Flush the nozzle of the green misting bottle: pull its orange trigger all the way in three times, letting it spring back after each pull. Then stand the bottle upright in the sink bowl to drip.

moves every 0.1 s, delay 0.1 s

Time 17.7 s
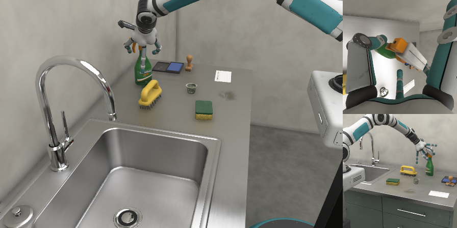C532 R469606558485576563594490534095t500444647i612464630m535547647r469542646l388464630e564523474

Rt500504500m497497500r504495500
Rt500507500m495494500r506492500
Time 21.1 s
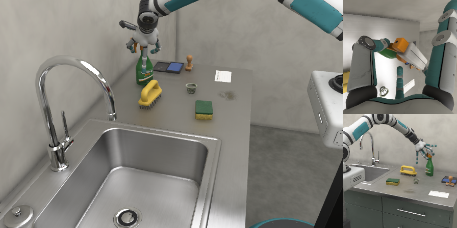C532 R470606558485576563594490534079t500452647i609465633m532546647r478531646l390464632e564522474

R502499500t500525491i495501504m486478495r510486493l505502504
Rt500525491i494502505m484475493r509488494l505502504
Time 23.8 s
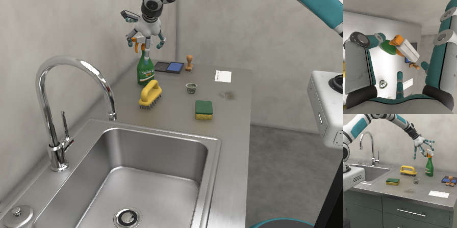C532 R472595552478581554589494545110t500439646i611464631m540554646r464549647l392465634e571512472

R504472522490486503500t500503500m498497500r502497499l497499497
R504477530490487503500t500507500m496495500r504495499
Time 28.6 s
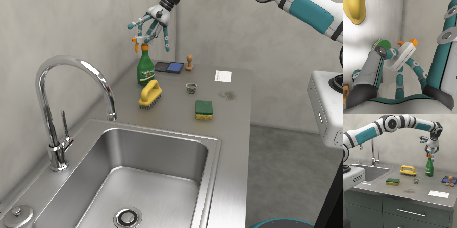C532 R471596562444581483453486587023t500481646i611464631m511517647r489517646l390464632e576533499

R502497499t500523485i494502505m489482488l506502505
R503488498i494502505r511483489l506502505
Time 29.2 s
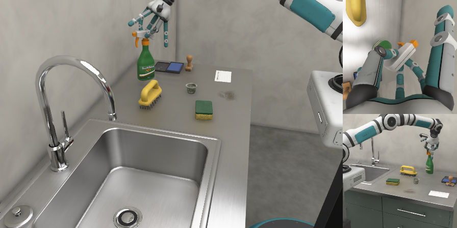C532 R472588561444581483453486587021t500482646i601467639m509516646r490515645l399467639e578528497

R509450485500498500500i496501502m493482489l503501502
R508461471500497500500i500499500r508483490l504501502
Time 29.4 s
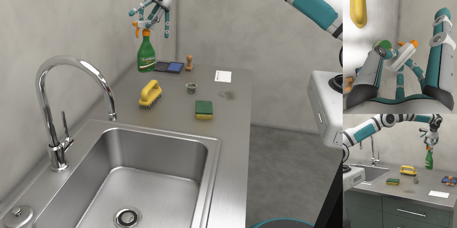C532 R474575559444581483452486587021t500481646i599468641m509516645r490515645l401468640e580521494

R508473458500497500500
R507487450500497500500
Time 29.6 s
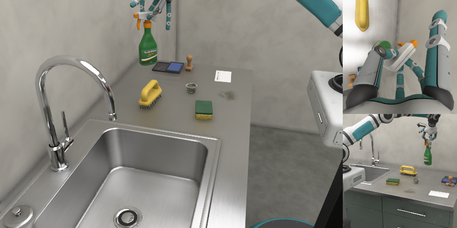C532 R475569554444581482451486586021t500481646i596469643m509516646r490515645l403468641e582517492

R507496447500497500500m493481489l503501502
R507501447500497500500i501500499m494481489l504501502
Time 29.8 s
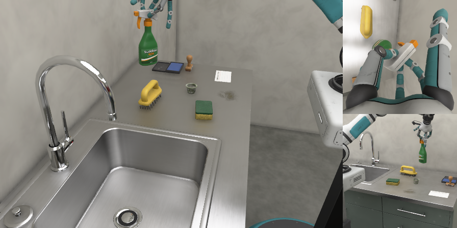C532 R477566543444581481449485585021t500481646i598468641m509516645r490515646l405469642e585507485

R506501447500497500500
R506501447499497500500
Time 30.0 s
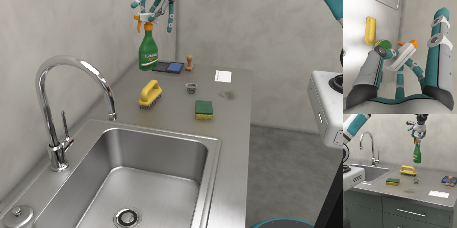C532 R478567532445581480447485584021t500481646i599467641m509516646r490515646l406470643e588500478

R507501448499496500500i498501501r507482490l502501501
R507501449500496500500i497502502m494481489l502501501
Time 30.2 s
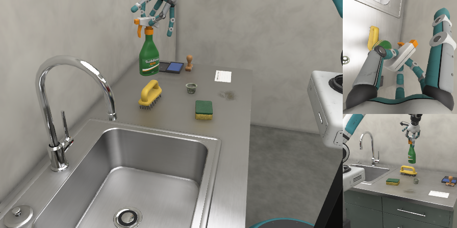C532 R479568517445581478445486582021t500481646i599468640m510516646r490515646l409470644e593493469

R507501448500496500500
R506501448500496500500i496501502m495480489
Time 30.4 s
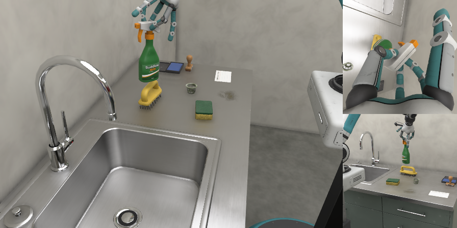C532 R480568509446581477443485581021t500481646i597468641m510516646r490515646l409471645e594491466

R506501448500496500500
R507501448499497500500
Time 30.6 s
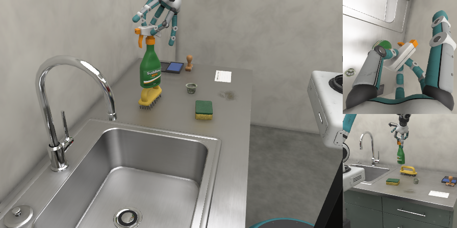C532 R481569494447581475441485579021t500481646i595469643m510515646r490515646l410471645e599487459

R507501449499497500500i497501501r506482490l501500500
R507501449500496500500
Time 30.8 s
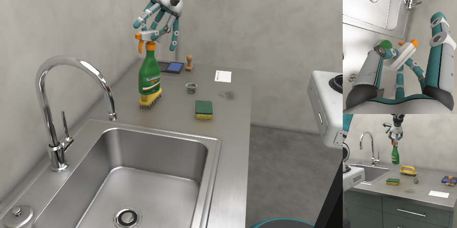C532 R482570486447581474439485578021t500481646i593469643m510515645r490515646l410471645e600485456

R506500449500496500500t500524484i497501501m495481489
R506501449500496500500
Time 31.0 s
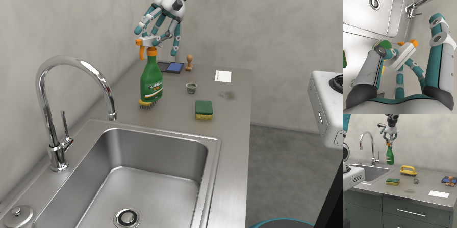C532 R484571472448581473437485576021t500481646i591470644m510515645r490514646l411471645e604483450

R507502449499497500500
R506506450499497500500i499501501m496480489r505482490
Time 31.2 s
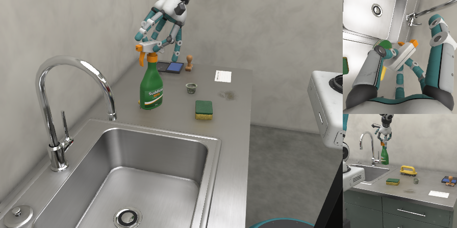C532 R484571463449581472435485575021t500481646i590470644m510515645r490514646l411471645e606482449

R505512452500497500500
R503521457500497500500
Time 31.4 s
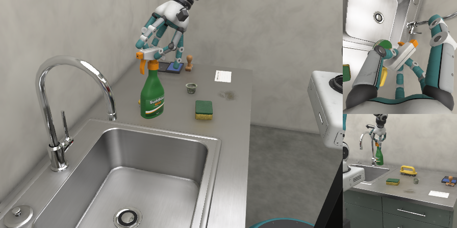C532 R485573451449581470434485573021t500481646i590471645m510515645r490514646l411471645e607481446

R501530463499497500500
R499539472499497500500
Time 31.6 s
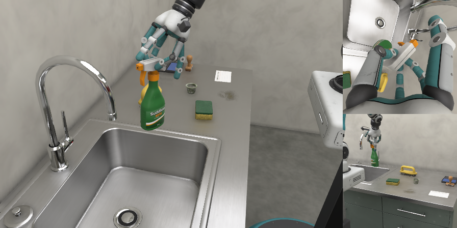C532 R486580439450581469432485571021t500481646i589471645m510515645r490514646l411471645e605482443

R498544481
R497547489m497480490
